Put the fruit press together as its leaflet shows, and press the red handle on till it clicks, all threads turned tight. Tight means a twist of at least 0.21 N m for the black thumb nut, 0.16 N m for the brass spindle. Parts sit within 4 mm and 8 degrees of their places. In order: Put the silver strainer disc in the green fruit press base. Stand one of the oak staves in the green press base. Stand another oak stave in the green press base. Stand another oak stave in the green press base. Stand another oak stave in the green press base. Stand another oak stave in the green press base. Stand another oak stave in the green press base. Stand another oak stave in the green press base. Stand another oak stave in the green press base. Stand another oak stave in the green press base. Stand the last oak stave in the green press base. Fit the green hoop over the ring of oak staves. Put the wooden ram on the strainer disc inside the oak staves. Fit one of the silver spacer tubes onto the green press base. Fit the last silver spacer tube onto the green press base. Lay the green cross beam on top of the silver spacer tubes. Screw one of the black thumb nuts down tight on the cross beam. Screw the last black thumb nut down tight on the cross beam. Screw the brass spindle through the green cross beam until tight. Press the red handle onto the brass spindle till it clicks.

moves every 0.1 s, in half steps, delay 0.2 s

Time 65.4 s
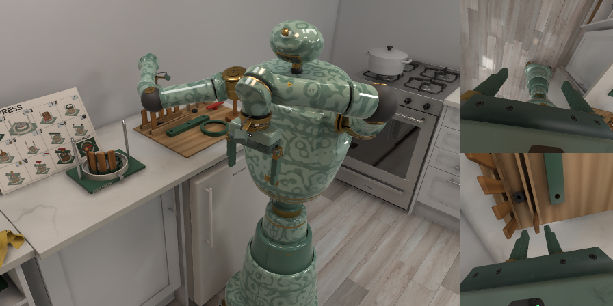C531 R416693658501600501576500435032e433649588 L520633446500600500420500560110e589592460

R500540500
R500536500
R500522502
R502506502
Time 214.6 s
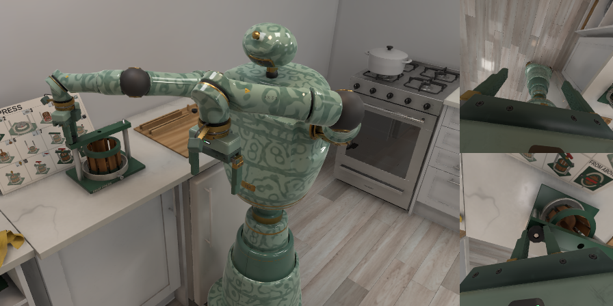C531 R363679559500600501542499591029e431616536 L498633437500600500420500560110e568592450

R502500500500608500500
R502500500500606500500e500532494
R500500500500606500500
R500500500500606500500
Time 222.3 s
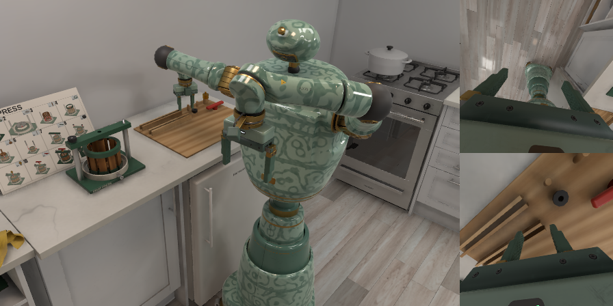C531 R449710700500600502589499545054e439624635 L516633447500600500420500560110e586592461

B465492500
B463491500
B468492501
B480495501
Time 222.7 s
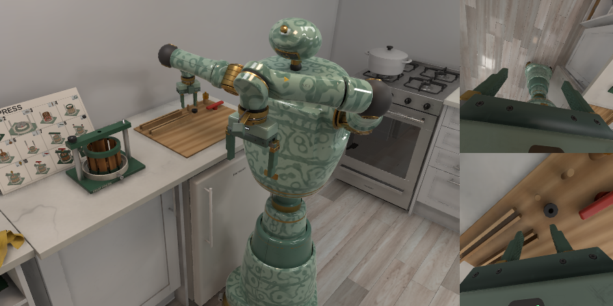C531 R454710712500600502589499545054e445624648 L522632460500600500420500560110e592592474

hold
hold
hold
hold
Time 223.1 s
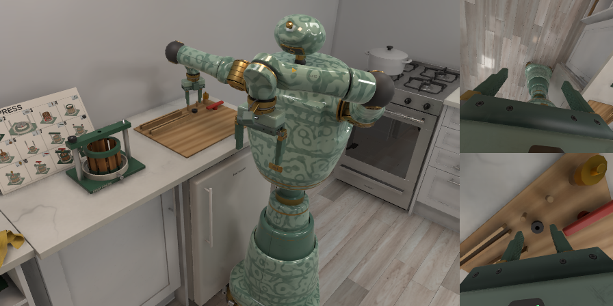C531 R456710718500600502589499545054e447624653 L525633465500600500420500560110e594592479

hold
hold
hold
hold
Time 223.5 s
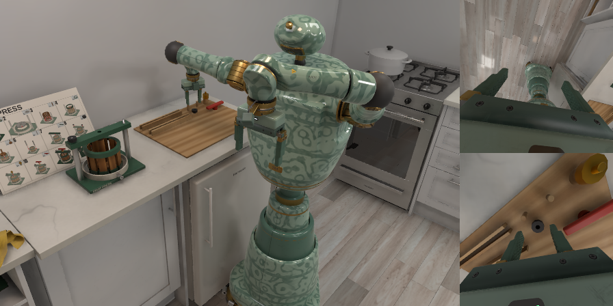C531 R457710719500600502589499545054e447624653 L525633466500600500420500560110e594592479

hold
hold
R504508498
R506518496498500500500
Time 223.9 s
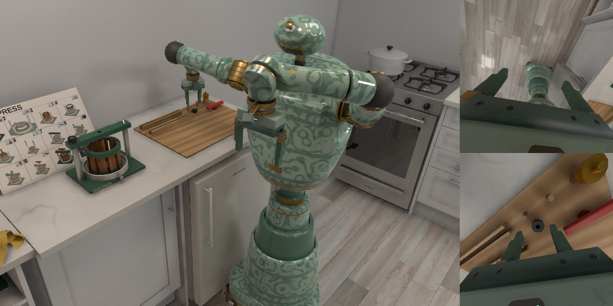C531 R457710718500600502589499545054e447624652 L525633466500600500420500560110e594592479

R506522496
R506522498
R504526498
R502530500500500498500
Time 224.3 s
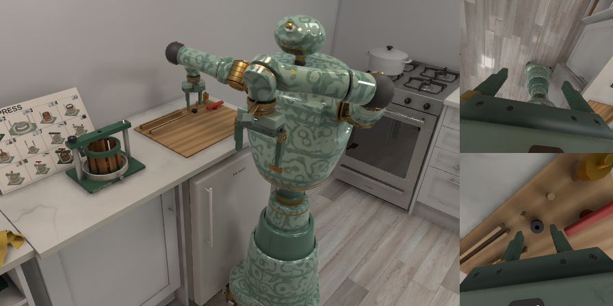C531 R457714718500600501589499545054e447625654 L525633466500600500420500560110e594592479

R500532500
R500528500
R500516500
hold
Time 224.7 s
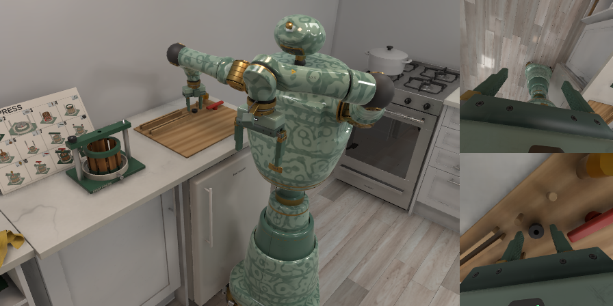C531 R458721717501600501589499545054e448628656 L524633466500600500420500560110e594592479

hold
R502500502500500500460
R502500502500500500460
R500500500500500500460
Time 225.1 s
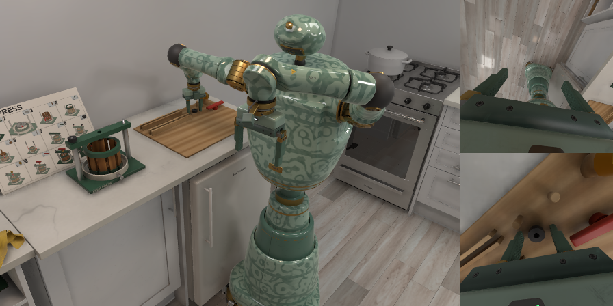C531 R458722717501600501589499545054e449628657 L525633465500600500420500560110e594592479

R500498500500500500490
R500498500500500500490
R502498500500500500490
hold
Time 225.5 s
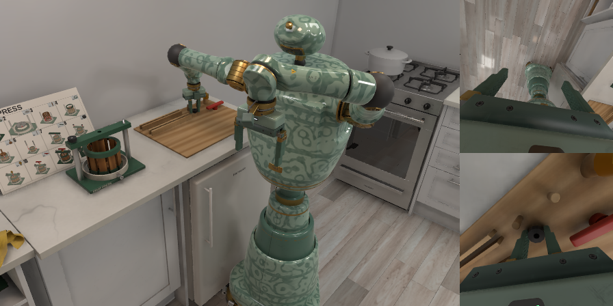C531 R458722718501600501589499545030e449628657 L525633466500600500420500560110e594592479

hold
R500500500
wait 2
R500480498500498500500
R496460492500496500500
R482450465500486500500
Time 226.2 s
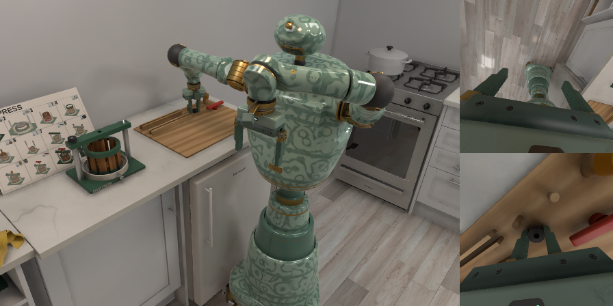C531 R458719717501600501589499546030e448627656 L524633466500600500420500560110e594592479

R471450435500474500500
R462452418498468500500
R458458412498464500500
R456462410498464500500
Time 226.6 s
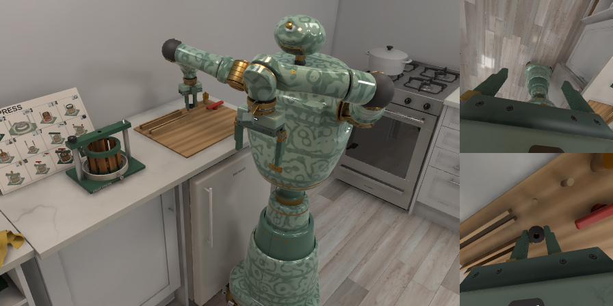C531 R450708703500600501578499563030e444617643 L524633465500600500420500560110e594592479

R456462410498464498500
R458462410498464498500
R458462410498462500500
R456462410498462500500
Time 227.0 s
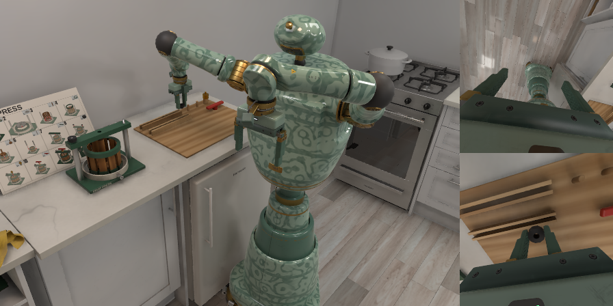C531 R441700683500600501558499581030e443605625 L524633466500600500420500560110e594592479

R456462410500464500500
R458462410500464500500
R458462410498464498500
R456462410498464498500
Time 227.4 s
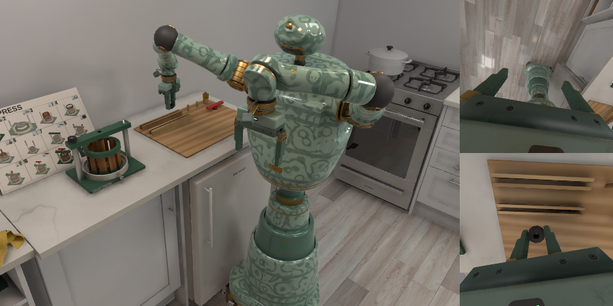C531 R432693666500600502536498593030e446597607 L524633466500600500420500560110e594592479

R456462410498464500500
R458462410498464500500
R458462412500464500500
R456462412500464500500
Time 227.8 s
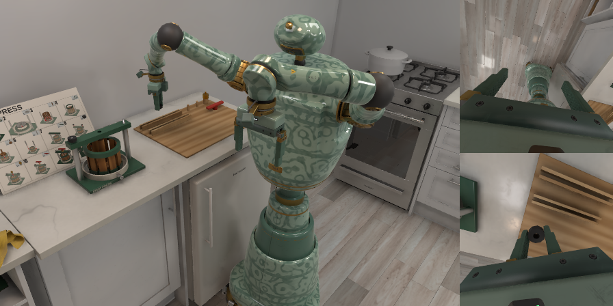C531 R422685646500600501509499600030e453591592 L524633466500600500420500560110e594592479

R456462412498464500500
R456462412498464500500
R458462412498464500500
R458462412498464500500
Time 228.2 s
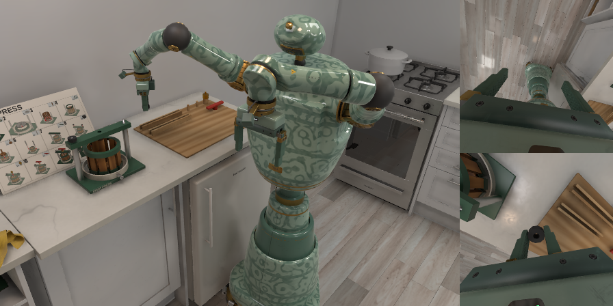C531 R412676626500600501481499598030e460589582 L524633465500600500420500560110e594592479

R458462414500464500500
R458466418500466500500
R463474424498468500500
R474498447498478500500
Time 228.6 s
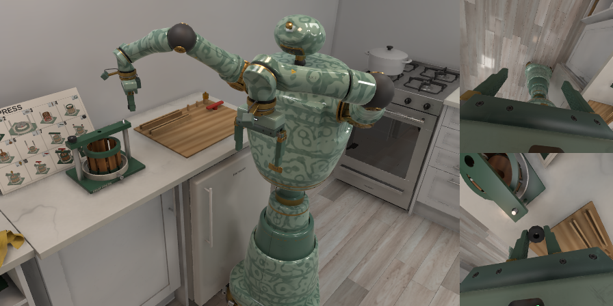C531 R403668607500600502455499590030e464589576 L525633465500600500420500560110e594592479

R487516473500488500500
R496516490
hold
hold
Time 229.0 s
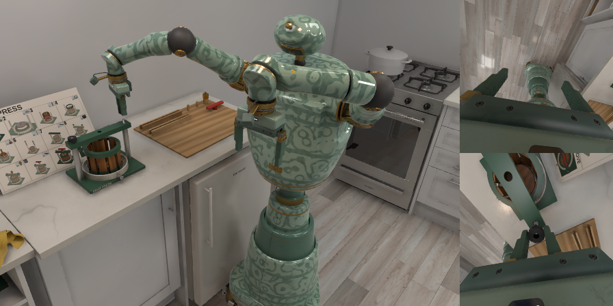C531 R399670599501600502445499584030e463591575 L524633465500600500420500560110e594592479

hold
R500510502
R500522500
R500526500
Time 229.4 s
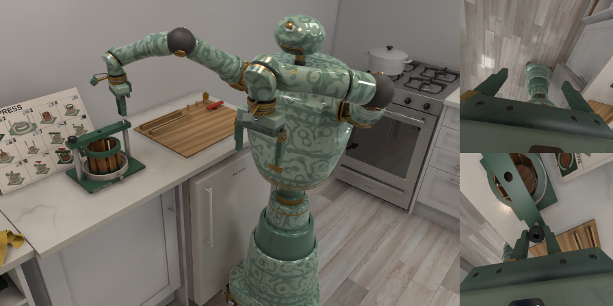C531 R399671599500600502446499584030e463591575 L525633465500600500420500560110e594592479

R500524500498500502500
R500522502
R502520502
R502512502
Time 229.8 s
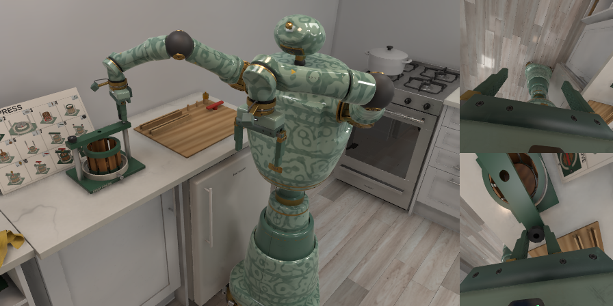C531 R398676599500600501446499584030e461594574 L525633465500600500420500560110e594592479

hold
hold
R500504500500542500500
R500504500500584500500
R500504500500600500500e499536472
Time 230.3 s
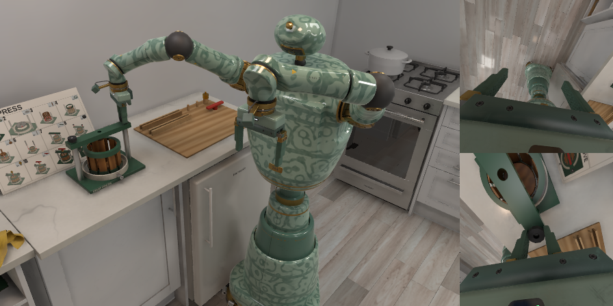C531 R399677599500600500449499586030e461596573 L525633465500600500420500560110e594592479

R500504500500602500500
R500504500500600500500
R500504500500600500500
R500504500500600500500
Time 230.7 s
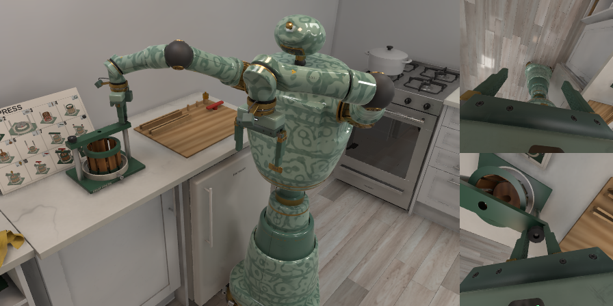C531 R399677599500600501530499595030e462604567 L525633466500600500420500560110e594592479

R500504498500600500500
R500504498500602500500
R500504498500602500500e495540488
R500504498500600500500
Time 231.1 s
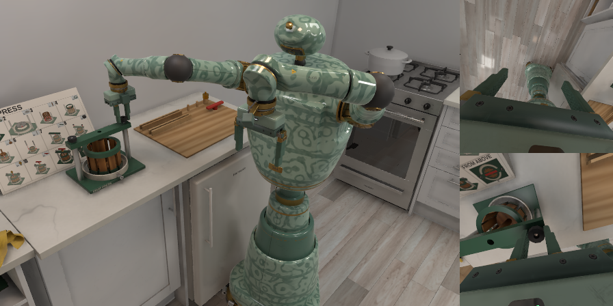C531 R399677599500600501588500547030e461613562 L525633466500600500420500560110e594592479

R500504498498600500500
R498504498500600500500
R498504498500600500500
R498504498500600502500
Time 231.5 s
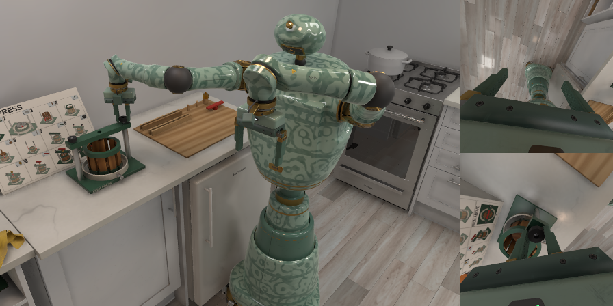C531 R399677599500600501599500483030e461622560 L525633466500600500420500560110e594592479

R498502498500602502500
R498502498500602502500e496538500
R498502498500600502500
R498502500500600502500
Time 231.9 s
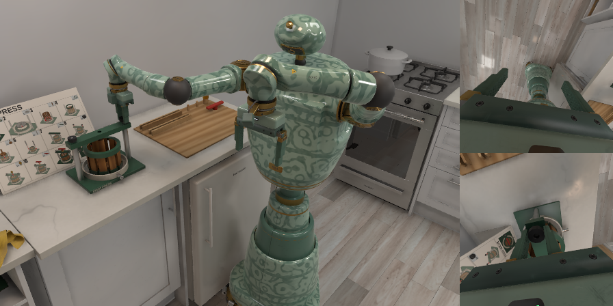C531 R399677599500600502559501419030e460631560 L525633466500600500420500560110e594592479

R496502500500600502500
R496502500500600502500
R496502500500594502500
R496502500500560502500
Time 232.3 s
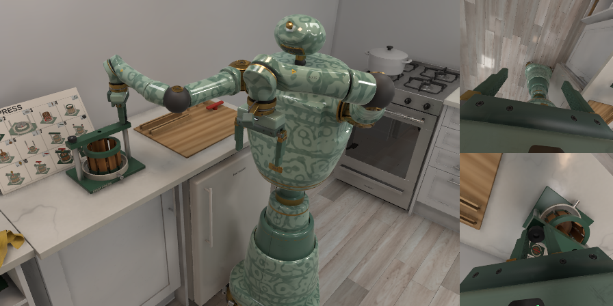C531 R399678599501600502478502402030e459640561 L525633465500600500420500560110e594592479

hold
hold
hold
R496502500500500500513
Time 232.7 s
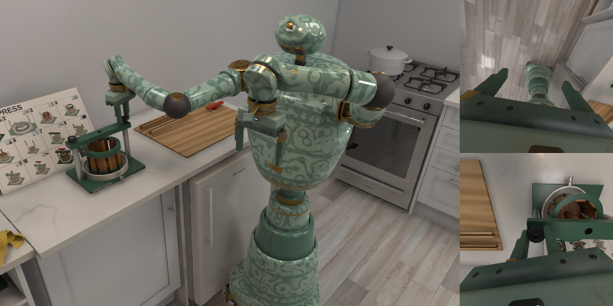C531 R399678599500600502453502412030e458643562 L525633465500600500420500560110e594592479

hold
hold
hold
R504498500500494500500
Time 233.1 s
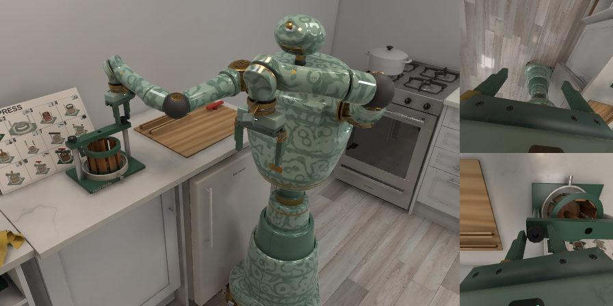C531 R398678599501600502453502412043e458643562 L524633465500600500420500560110e594592479

R504498500500456500500
R502498500500414500500
R502498500500396500500e507454488
R502498500500394500500
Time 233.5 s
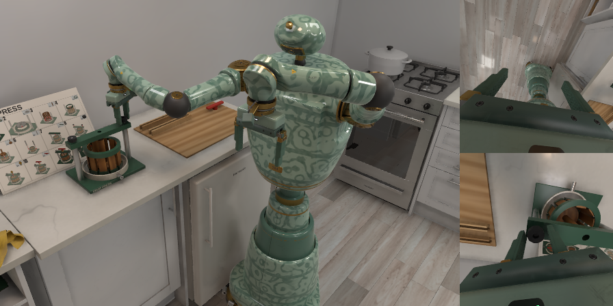C531 R399678599501600502485502401043e459640561 L524633465500600500420500560110e594592479

R502498500500394500500
R500498500500394500500
R500498500500392500500
R502498500500392500500e506454500
